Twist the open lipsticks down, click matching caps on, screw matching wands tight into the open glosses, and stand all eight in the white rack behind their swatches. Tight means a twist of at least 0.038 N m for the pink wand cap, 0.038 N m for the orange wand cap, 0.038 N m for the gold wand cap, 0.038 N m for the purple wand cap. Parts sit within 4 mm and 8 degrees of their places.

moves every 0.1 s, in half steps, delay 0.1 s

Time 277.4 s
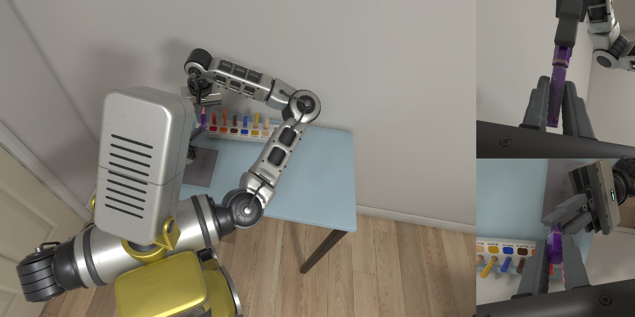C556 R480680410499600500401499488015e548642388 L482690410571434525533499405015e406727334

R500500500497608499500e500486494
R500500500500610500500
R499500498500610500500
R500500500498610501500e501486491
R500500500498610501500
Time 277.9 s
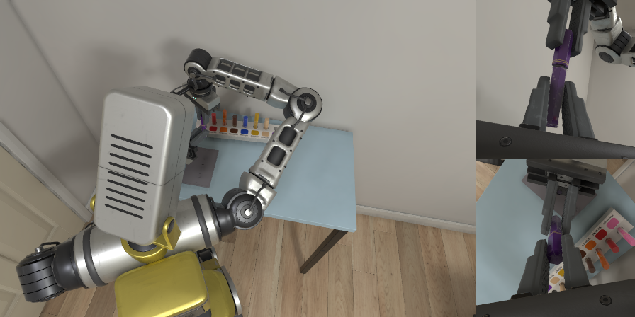C556 R480680409499600500437500577015e548639386 L482690410571434525533499405015e406727334

R500500500500610500500
R500500500500610500500e501484491
R500500500500610500500
R500500500500608500500
R500502500498608501500e501484489
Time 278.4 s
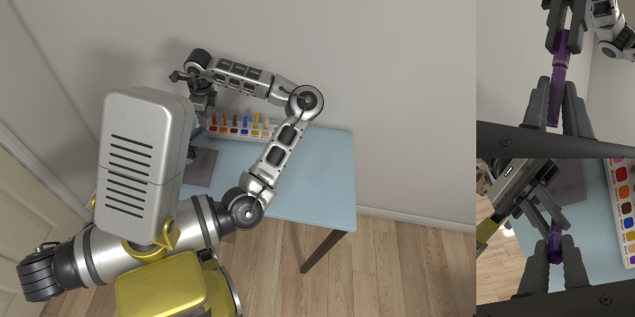C556 R480680410499600500532501595015e548634384 L482690410571434525533499405015e406727334

R500500500500610500500
R500500500500610500500
R500500500500610500500
R500500500500610500500e498480488
R500500500500610500500 L500500500497500499500
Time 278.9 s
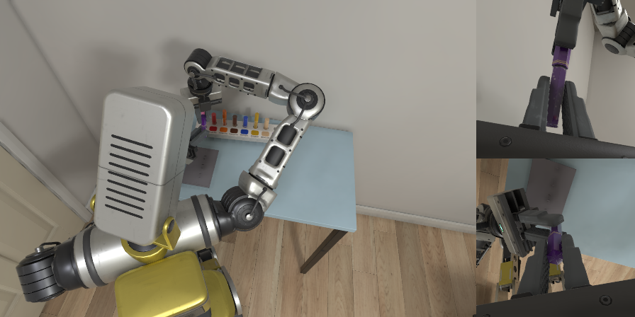C556 R480681410499600499597501524015e547631382 L482690410571434525533500405015e406727334

R500500500500610500500
R500500500499610498500
R500500500500610500500e499494496
R500500500500610500500e503504501
R500502500498608501500
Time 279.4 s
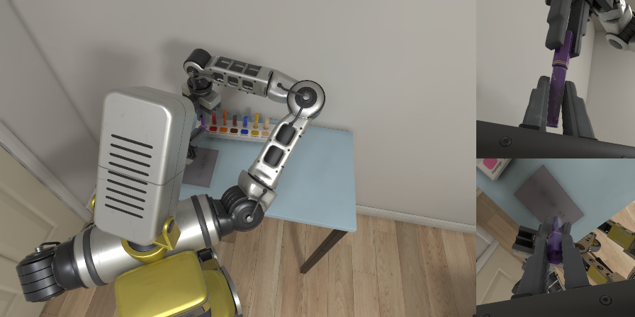C556 R480681410499600500572501430015e547627380 L482690410571434525533499405015e406727334

R500502500498602501500
R500500500500566500500
hold
hold
R498500501
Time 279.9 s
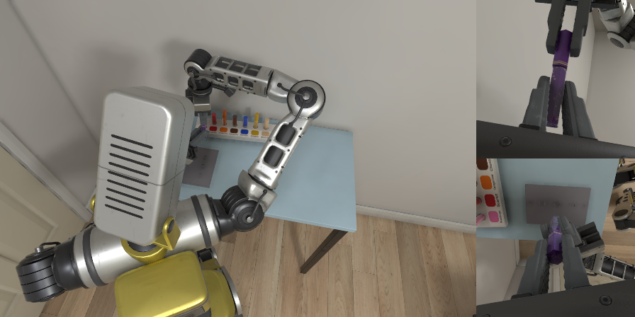C556 R480681409499600499511499401015e546626379 L482690410571434525533499405015e406727334

R498500501500500500511
hold
R500500500
L500500500
R500500500502492499500
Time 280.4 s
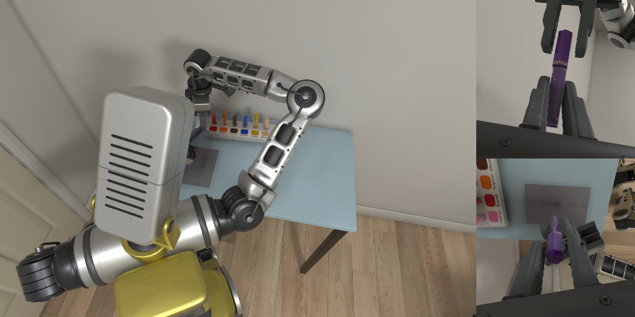C556 R480681410499600499511499401026e546626379 L482690410571434526533498405015e406727334

R500500500503454501500
R500500500501414502500
R502500499500394500500
R500500500502388499500
R500500500502388499500
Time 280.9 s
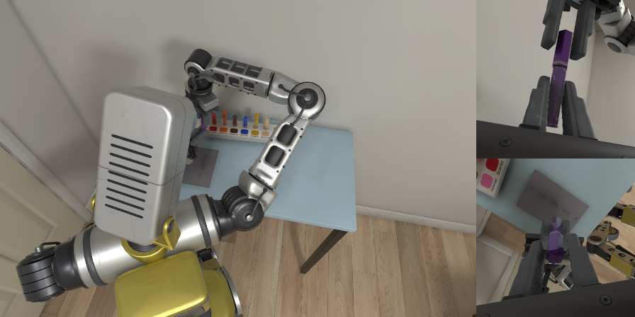C556 R480681410499600500567500426026e547629381 L482690410571434526533498405015e406727334

R500500500503388501500e503514508
R500500500500388500500
R500500500500388500500
R500502500501390502500
R500500500503390501500e502514506
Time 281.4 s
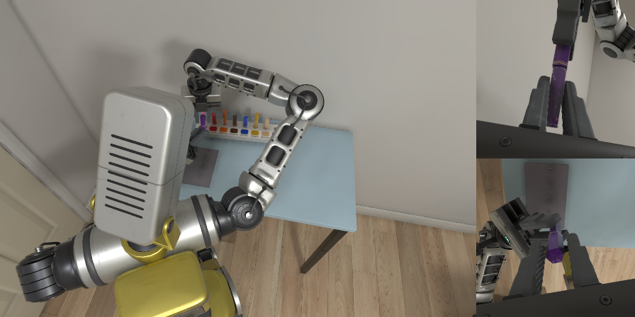C556 R480681410499600499598501519026e548634384 L482690410571434526533498405015e406727334

R500500500503388501500
R500500500502388499500
R500500500502388499500e500512506
R500500500500388500500
R500500500500388500500
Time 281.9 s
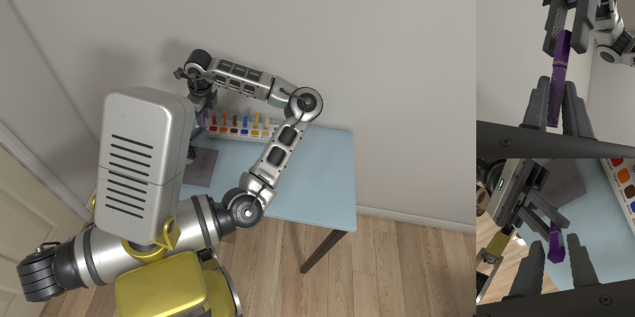C556 R480681409499600500534500594026e548638386 L482690410571434526533498405015e406728334

R500500500501390502500e501508504
R500500500503388501500
R500500500503388501500
R500502500502388499500
R500500500500396500500
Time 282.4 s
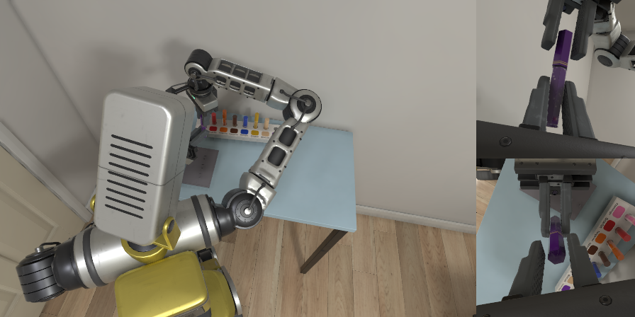C556 R480681409499600500446499584026e548641387 L482690410571434526533498405015e406727334

R500500500500426500500
R500500500500460500485e500498500
R500500500500484500500
hold
R500500500 L500500500500500500500
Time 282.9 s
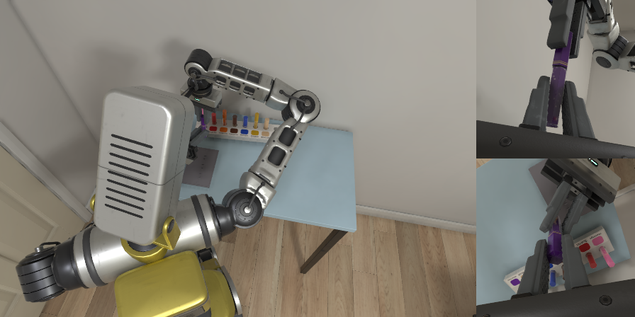C556 R480681410499600499409499540015e548643388 L482690410571434525533499405015e406727334

R500500500500508500500 L500500500
R500500500500546500500
R500500500500586500500
R500500500500606500500e502488493
R500500500500610500500
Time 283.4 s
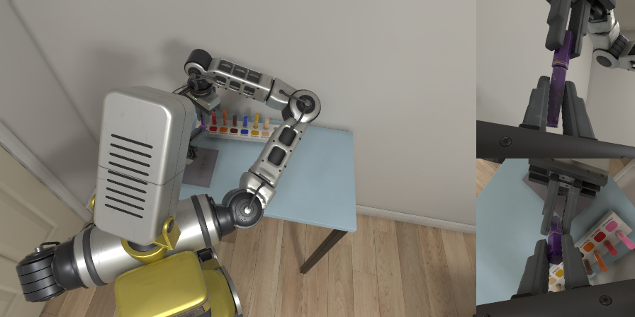C556 R480681410499600500433500574015e548642388 L482690410571434525533499405015e406727334

R500500500500612500500
R500500500498612501500e501484491
R500500500500612500500
R500500500500612500500
R500500500500612500500
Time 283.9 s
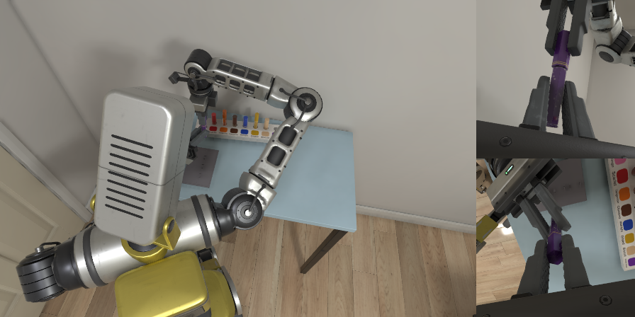C556 R480681409499600499529501596015e548638386 L482690410571434525532499405015e406727334

R500500500500612500500e501484491
R500500500500612500500
R500500500500612500500
R500500500500610500500e499482490
R500500500500610500500
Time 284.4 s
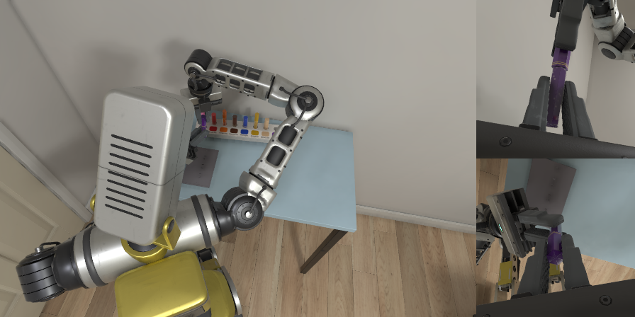C556 R480681410499600499597501524015e548635384 L482690410571434525533499405015e406727334

R500500500500612500500
R500500500500604500500
R500500500500566500500
R498500501500526500500
hold
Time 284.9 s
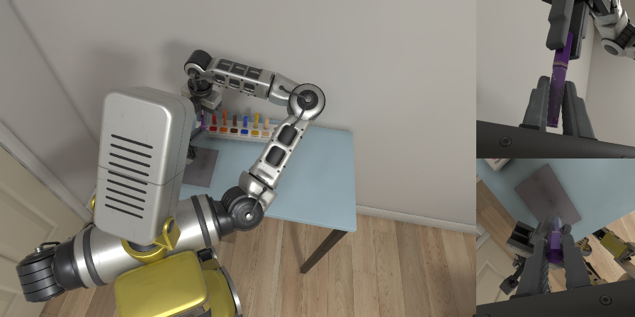C556 R480681409499600500585501448016e548632382 L482690410571435525532499405015e405727335

hold
R500500500498502501500 L500500500502498499525
hold
hold
hold
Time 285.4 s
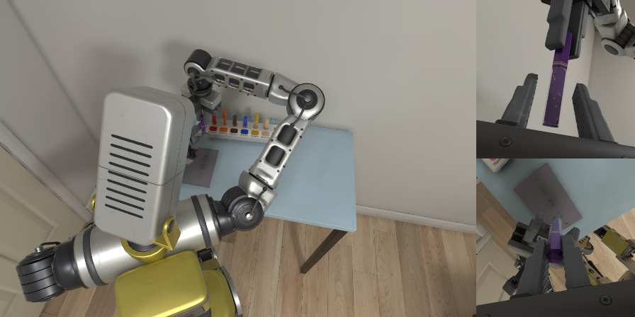C556 R480681410499600499585501447016e548632383 L482690410571434525533499405040e406727334

R502496499500500500490
R502476499e497486492
R506458504502506499500 L497498499
R537472523502522499500 L483496493
R575500546500538500500 L465494489
R601528561497546499500 L443490481
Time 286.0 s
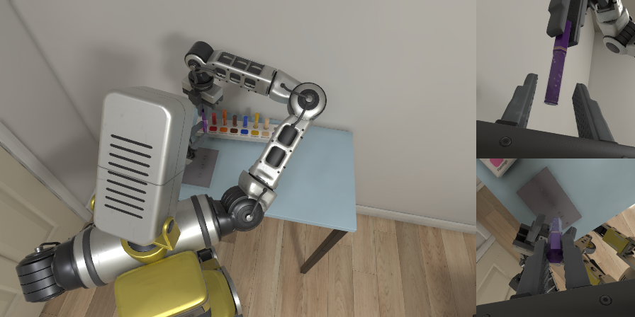C556 R483675411499600500581501441016e549630381 L481690409571434525533499405040e405728334

R607546565499544498500 L426484474
R607554567501544497500e543542483 L423484471
R610556568501544497500 L432484474500500500500
R610556569501542497500e530548494 L449488481
R610558569501542497500 L466492488
